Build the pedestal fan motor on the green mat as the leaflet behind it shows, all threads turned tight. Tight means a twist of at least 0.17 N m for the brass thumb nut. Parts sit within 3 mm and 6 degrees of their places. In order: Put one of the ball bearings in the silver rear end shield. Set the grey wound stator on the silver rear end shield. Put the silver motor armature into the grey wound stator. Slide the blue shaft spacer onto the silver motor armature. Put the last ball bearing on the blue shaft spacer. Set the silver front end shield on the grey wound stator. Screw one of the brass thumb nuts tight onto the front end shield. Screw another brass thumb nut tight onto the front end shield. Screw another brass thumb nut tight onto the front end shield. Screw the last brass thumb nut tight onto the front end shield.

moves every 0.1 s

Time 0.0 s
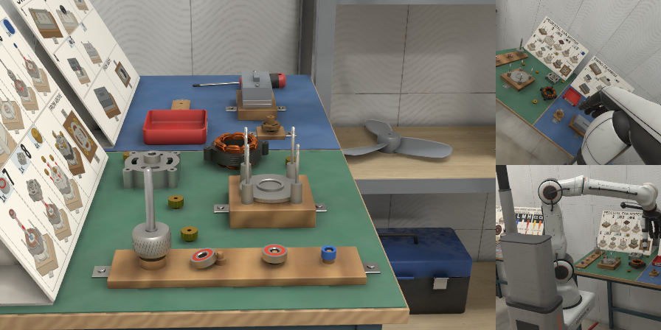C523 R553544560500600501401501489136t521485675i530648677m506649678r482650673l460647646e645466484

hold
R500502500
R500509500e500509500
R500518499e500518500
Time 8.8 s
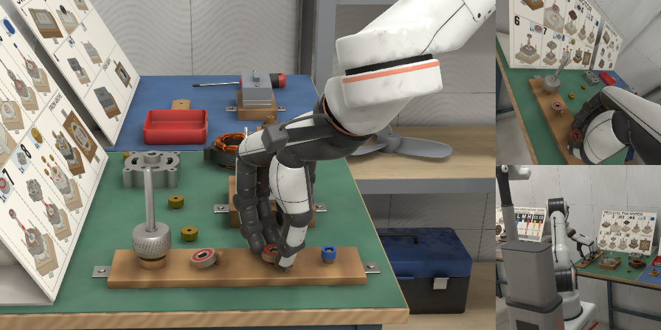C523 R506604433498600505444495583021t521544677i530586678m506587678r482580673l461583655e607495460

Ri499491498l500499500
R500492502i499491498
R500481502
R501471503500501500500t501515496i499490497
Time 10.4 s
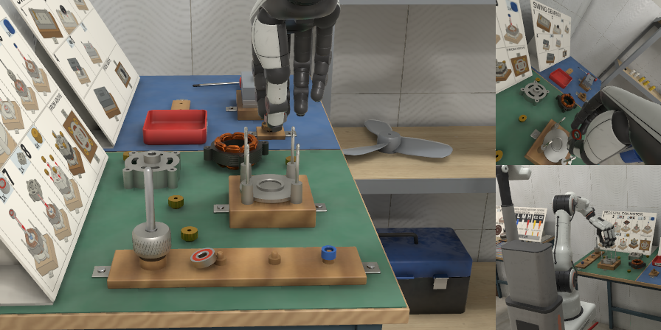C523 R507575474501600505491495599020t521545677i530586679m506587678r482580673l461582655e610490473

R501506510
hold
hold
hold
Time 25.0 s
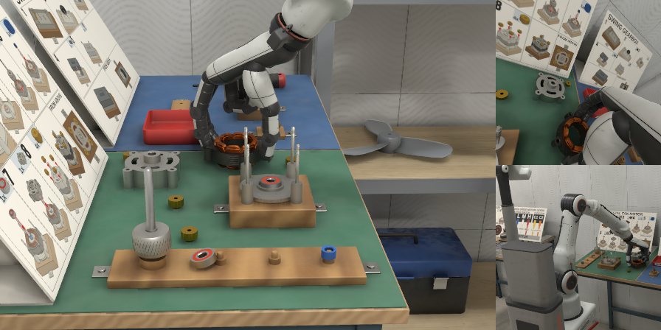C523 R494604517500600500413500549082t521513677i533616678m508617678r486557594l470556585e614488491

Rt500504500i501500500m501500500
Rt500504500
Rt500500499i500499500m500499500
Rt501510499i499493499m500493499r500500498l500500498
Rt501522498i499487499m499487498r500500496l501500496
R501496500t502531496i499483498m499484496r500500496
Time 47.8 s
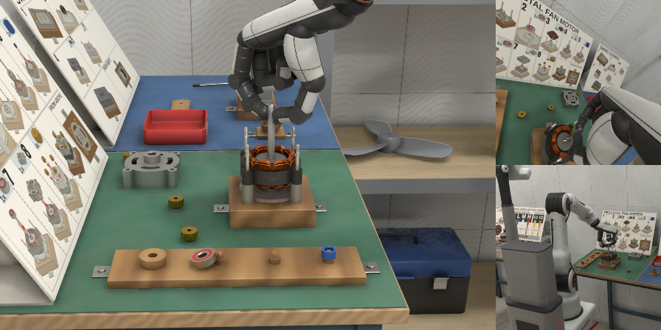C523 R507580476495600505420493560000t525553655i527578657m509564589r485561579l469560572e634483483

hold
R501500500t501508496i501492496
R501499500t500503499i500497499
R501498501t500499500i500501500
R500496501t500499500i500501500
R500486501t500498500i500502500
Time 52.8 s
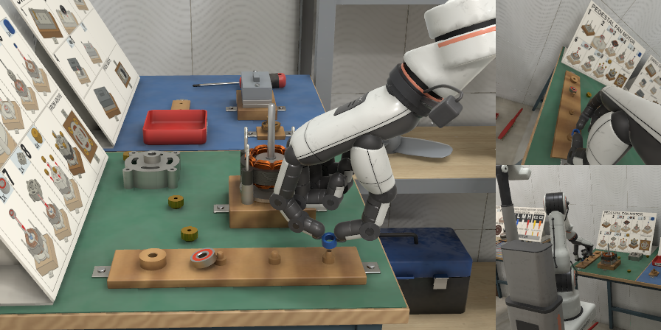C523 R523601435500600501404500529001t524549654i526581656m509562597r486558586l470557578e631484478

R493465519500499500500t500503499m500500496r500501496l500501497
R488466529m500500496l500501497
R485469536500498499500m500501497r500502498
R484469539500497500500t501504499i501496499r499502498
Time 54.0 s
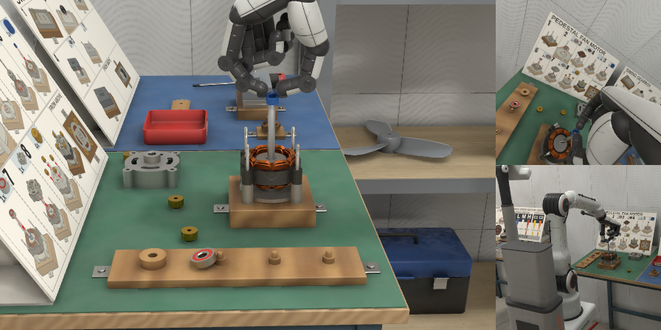C523 R506572476501600500402501521001t525549655i526580657m509563592r485560582l469558574e640482485

hold
R501499501
Rt500503499i500497498
Rt500502499m500500502r500500502l501500501
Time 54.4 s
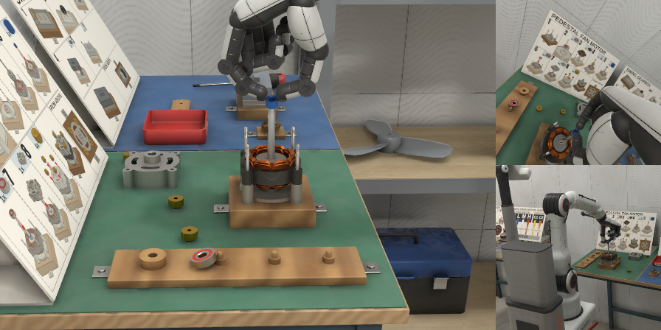C523 R506572476500600501402500521001t525549655i526580657m509563592r485560582l469558574e640482485

R501501500m500499503l501499502
R501503500i500498499m500499503r500499503l501499503
R501503501m500500502
R500503501
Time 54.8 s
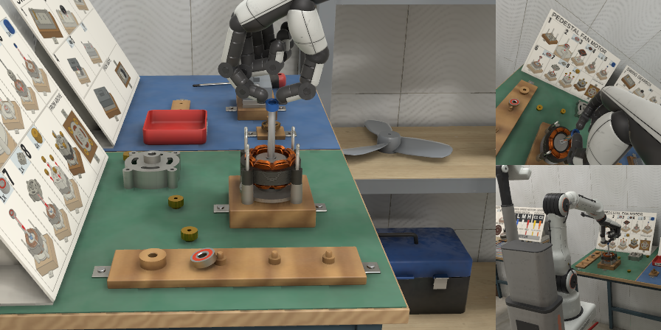C523 R506573476500600501402500521001t524549655i526580657m510562595r486559585l470557577e639482485

R500503501
R501503500
R501503500
R501503500
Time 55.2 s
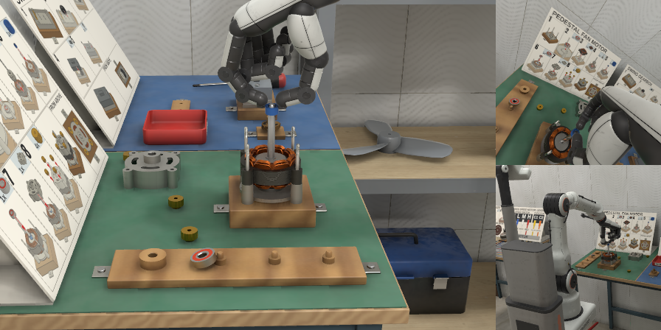C523 R506575476500600501402500521001t524549655i526580657m510562595r486559585l470557577e639483485

hold
hold
hold
R500508501
R500517501
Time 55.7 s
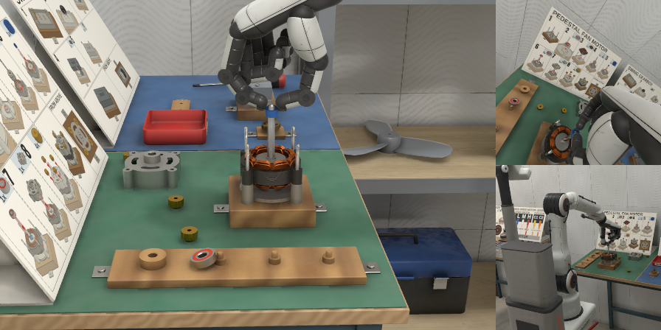C523 R506577476500600501402500521001t524549655i526580657m510562595r486559585l470557577e638483485

R501521500
R501520500
R501519500
R501519501
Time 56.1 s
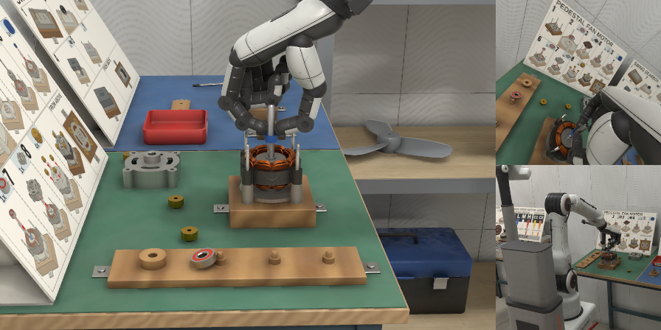C523 R506586476500600501402500521001t524549655i526580657m510562595r486559585l470557577e635483485

R501514501
R501508500
R501503500
hold
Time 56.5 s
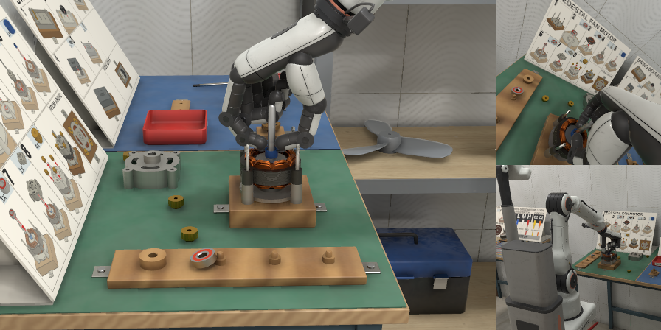C523 R506590476500600501402500521001t524549655i526580657m510562595r486559585l470557577e634483485

hold
Rm500500501
R500498500t500501500i500499500
Rt500499500i500501500m500500499
R501495501t500498500i500502500m500500499
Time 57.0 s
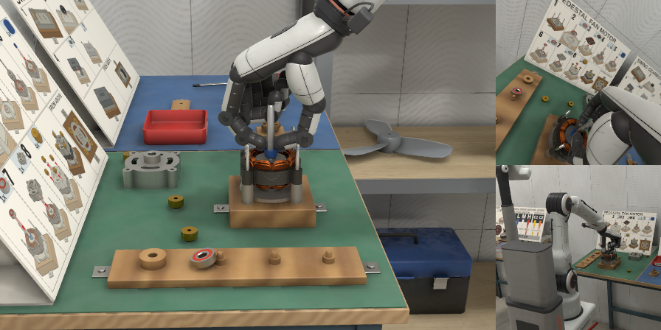C523 R506590476500600501402500521001t524549655i526580657m510562596r486559585l470557577e634483485

R501485501t500497500i500503500
R501474501t500496500i499505500m500500501r500500501l500500501
R500469500i499506500m500500503r500500503l500499502
R500469500m499499508
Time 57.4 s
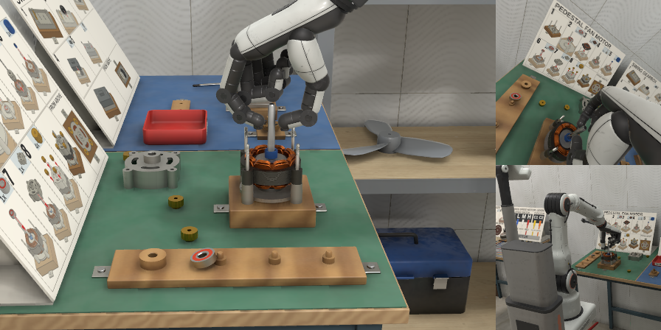C523 R506581476500600501402500521007t524545655i525586657m510562596r486559587l469557578e637483485

R500469500r500500503l500500502
R501472501r500500503l500500502
R501483501m500501503r500500503l501500502
Rr500500503l501500502
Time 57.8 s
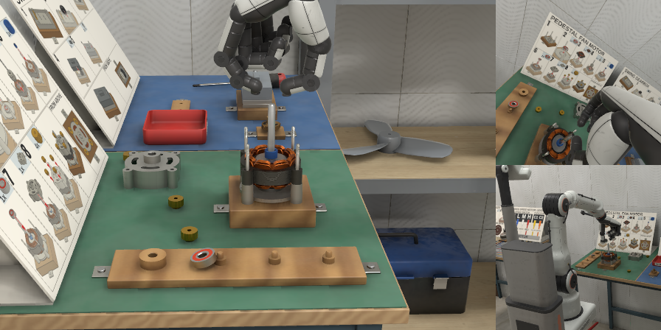C523 R506570476500600501402500521009t524544655i525589657m509561603r486559590l469556581e640482486

Rr500499502l501500502
R500500500m500500501r500499502l500500502
R500500498499501500500t500498500i500502500
R495504489499508500500t500492500i499508499r500499501l501499502
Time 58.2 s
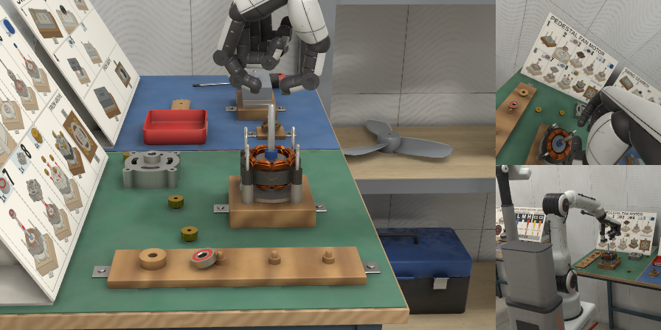C523 R506570476500600500402500522010t524544655i525589657m509562605r486558593l469556584e640482485

R490509478500515500500t500491500i499508499l501499501
R488512472501518500500
R487512471501519500500
R487511471500519500500
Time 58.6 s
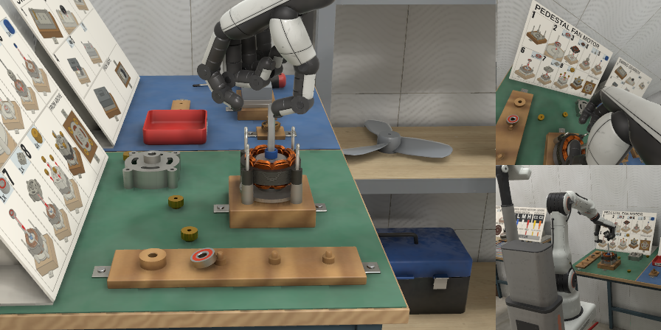C523 R501575465500600500411500546022t524536655i524597656m509562605r486557594l470555585e629484482

R487511471500519500500
R488512471501518500500
R488512472501518500500
R488512472500518500500
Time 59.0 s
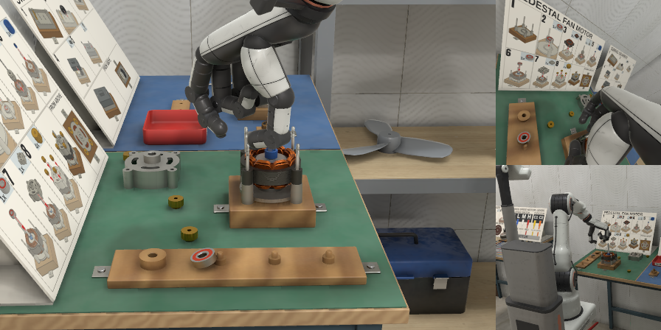C523 R495580452500600501428500569023t524535655i524597656m509562605r486557594l470555585e614488473

R488512472499518500500
R488511472500518500500
R488511473500518500500
R488512473500518500500
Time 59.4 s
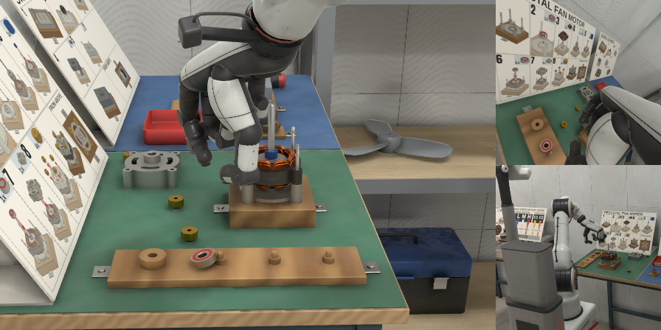C523 R489585440500600501450499587023t524535655i524597656m509562605r486557594l470555585e599498462

R489511475499516499500
R494506484499509499500
R499501496500503500500
hold
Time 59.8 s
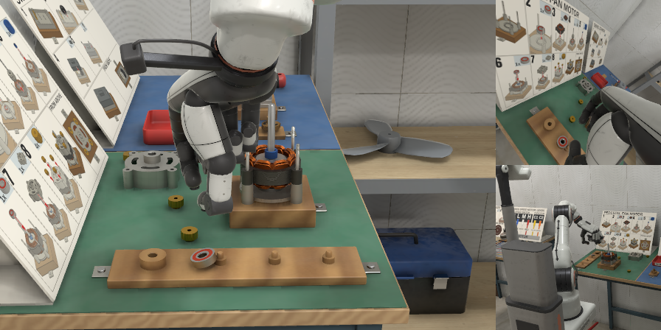C523 R486588432500600501465499594023t524535655i524597656m509562605r486557594l470555585e591507455

hold
R500515501499499500500
R501531501
R501537502
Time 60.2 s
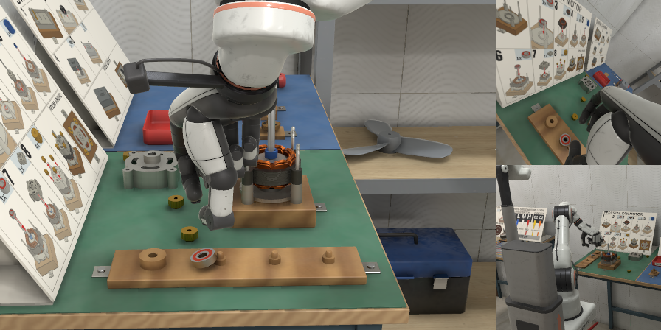C523 R486595432501600500465500594023t524535655i524597656m509562605r486557594l470555585e590508454

R501530501
R501525501
R501520501
R501511501
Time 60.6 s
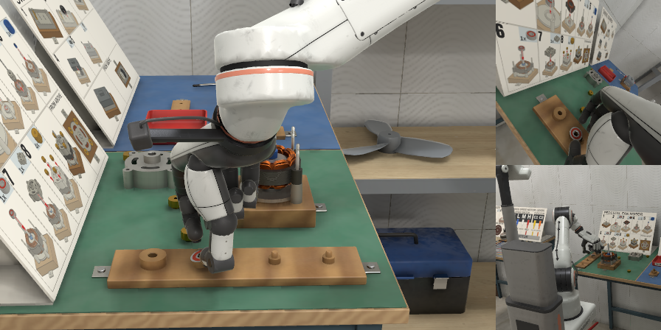C523 R486607432500600500465500594023t524535655i524597656m509562605r486557594l470555585e588510453

hold
hold
hold
R501500501
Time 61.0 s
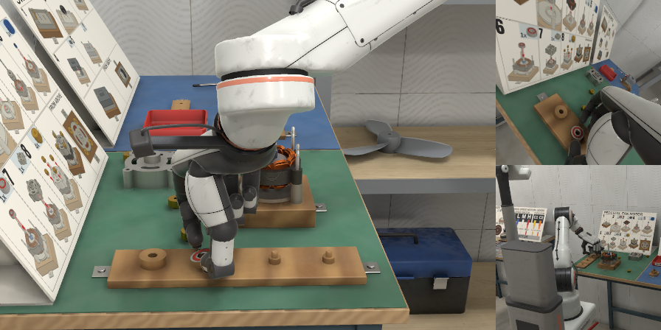C523 R486608432500600500465500594023t524535655i524597656m509562605r486557594l470555585e588511453

R501501501
R501503502
R501503502
R501503501
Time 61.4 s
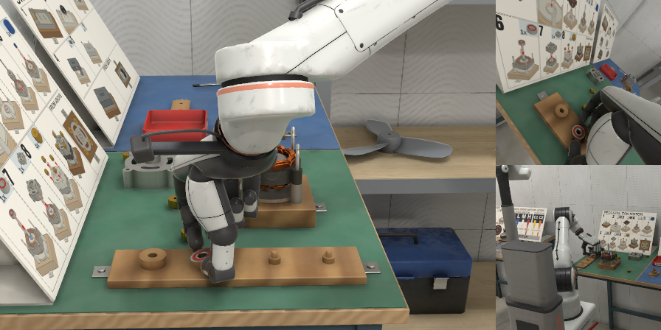C523 R486610433500600500465500594023t524535655i524597656m509562605r486557594l470555585e587511453

R501502501
R501502501
Ri500501501
R501499501
Rt499500500
hold
Ri499501501
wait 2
Rt501503500i500499501
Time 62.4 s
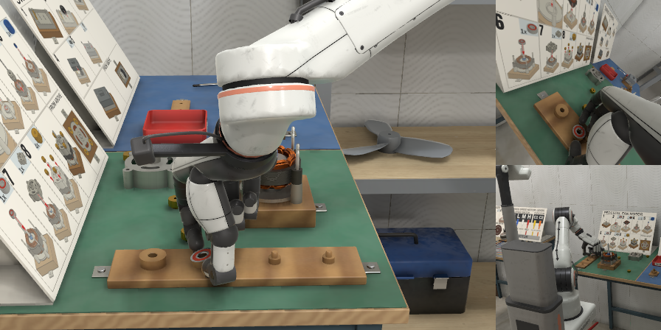C523 R486610433500600500465500593023t523535655i524597656m509562605r486557594l470555585e587511453

Rt501506500i500496500
Ri501495500
Ri500495500
Rt500502500i501495500
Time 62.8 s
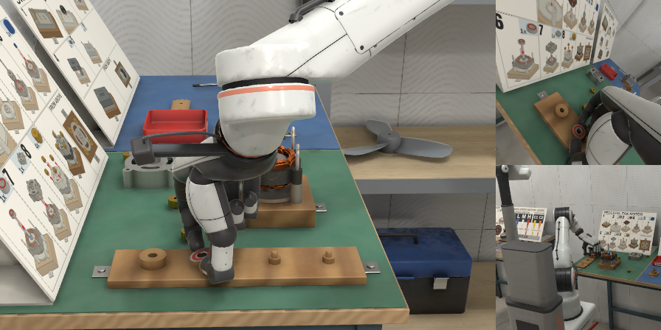C523 R486610433500600500465500594015t524541655i524592656m509562605r486557594l470555585e587511453

Ri500496500
Rt500502500i501495500
Rt500499500i500499500
Rt500501499i500498499m500500498r500501497l500501498
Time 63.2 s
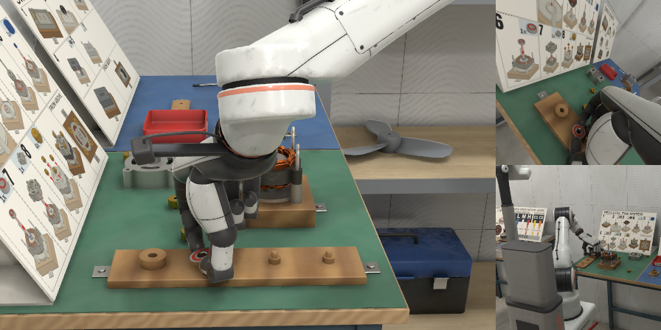C523 R486610433500600500465500594013t524541655i525589656m509562605r486557594l470555585e587511453

Rt500504498i500496498m500500495r500500496l501500496
R500500501r500500496l501501496
Rt501506498i501495499m500500495r500500496l501501496
Ri501495499m500500496r500500496l501501496
